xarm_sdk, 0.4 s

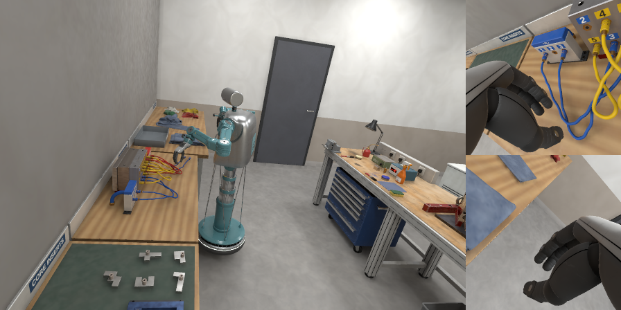R 275 -504 238, 0 0 -100, 35 -94 0, 28, tips 15 25 125, 21 69 125, 4 68 125. L 274 506 237, 0 0 -100, -34 -94 0, 28, tips 15 -25 124, 21 -69 125, 4 -69 125. Base. Camera -359 2105 989, 16 -92 -36, -97 -22 14
right.set_servo_cartesian([274.6, -503.9, 237.8, -179.8, 0.2, 20.3])
right.set_gripper_position(246)
right.move_thumb(15.1, 25.4, 124.7)
right.move_index(21.1, 68.6, 125.4)
right.move_middle(4.1, 67.9, 125.0)
left.set_servo_cartesian([274.2, 505.9, 236.6, 179.9, 0.2, -20.1])
left.set_gripper_position(252)
left.move_thumb(15.5, -25.1, 124.0)
left.move_index(21.5, -68.5, 125.3)
left.move_middle(4.4, -68.7, 125.1)
base.move(0.0, 0.0, 0.0)

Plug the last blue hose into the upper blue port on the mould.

right.set_servo_cartesian([274.6, -504.1, 237.7, -179.9, 0.2, 20.3])
right.set_gripper_position(245)
right.move_thumb(15.0, 25.3, 124.8)
right.move_index(21.0, 69.2, 124.7)
right.move_middle(4.3, 68.5, 125.2)
left.set_servo_cartesian([332.0, 448.4, 234.1, 180.0, 0.2, -28.0])
base.move(0.1, 0.5, 0.0)
